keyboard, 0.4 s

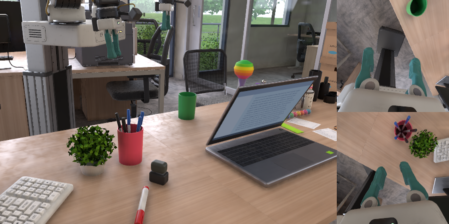R -148 117 852, 12 99 0, -15 2 -99, 28. L -7 66 1288, 0 100 0, -21 0 -98, 72. Camera 1171, 1 32 95, 100 -3 0

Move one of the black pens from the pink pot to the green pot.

R> d2 f82 s38 k1 q4 l9 L> a7 w60
